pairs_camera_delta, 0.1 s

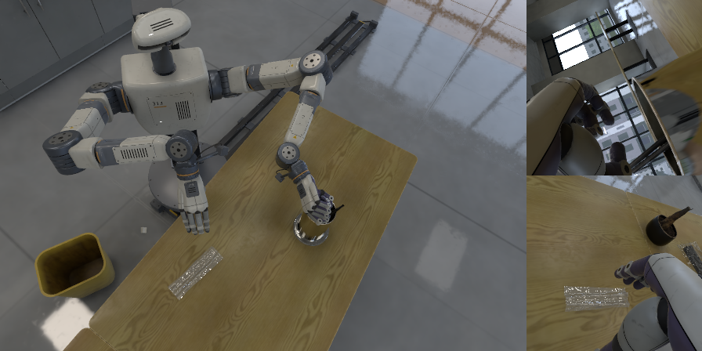R -183 106 958, -8 51 86, 26 84 -47, 96, tips 15 -12 123, 21 106 124, 4 106 125, -13 107 122, -28 104 102. L 213 113 995, 89 42 19, 27 -81 51, 11, tips 17 -28 106, 18 -65 108, 7 -43 73, -10 -40 66, -21 -38 58. Base. Camera 1858, 8 -51 -86

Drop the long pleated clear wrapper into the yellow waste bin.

R: position x=+0 y=+0 z=+0 | L: position x=-1 y=-9 z=-13 grip=+1 thumb thumb_x=+0 thumb_y=+0 thumb_z=+0 index index_x=+1 index_y=+0 index_z=+0 middle middle_x=+0 middle_y=+0 middle_z=+0 ring ring_x=+0 ring_y=+0 ring_z=+0 little little_x=+0 little_y=+0 little_z=+0
